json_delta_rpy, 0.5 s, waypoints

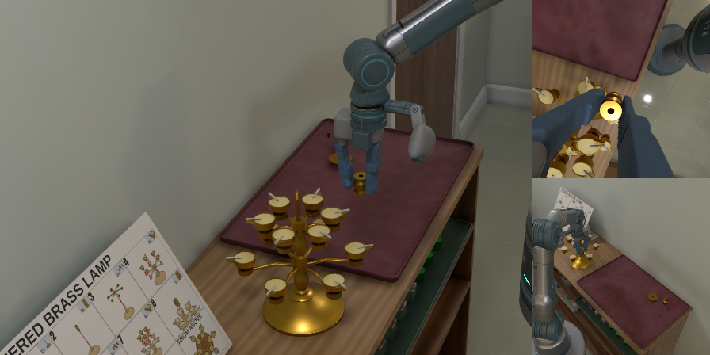R 509 154 1076, 1 0 -100, -94 34 -1, 27. Base. Camera 515 1593 1961, 11 -85 -51, -99 -9 -6

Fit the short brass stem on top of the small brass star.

{"arm": {"position": {"x": 109.0, "y": 110.7, "z": 82.4}, "rotation": {"roll": 0.1, "pitch": 0.0, "yaw": 0.0}, "grip": 0.00}, "base": {"forward": 0.1, "left": 0.2, "turn_left": 0.0}}
